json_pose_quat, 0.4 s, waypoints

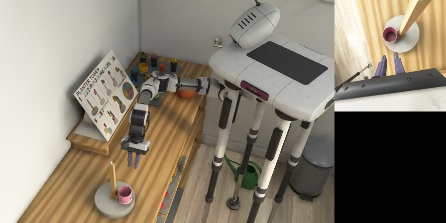R 239 635 968, -16 29 -94, 88 48 0, 20. Base. Camera -568 1269 2164, 53 -54 -66, -69 -72 4
{"arm": {"position": [0.239, 0.635, 0.968], "rotation": [0.143, -0.502, -0.849, -0.086], "gripper": 0.020}, "base": [0.000, 0.000, 0.000]}

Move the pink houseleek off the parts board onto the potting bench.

{"arm": {"position": [0.338, 0.517, 0.980], "rotation": [0.138, -0.623, -0.761, -0.115]}}
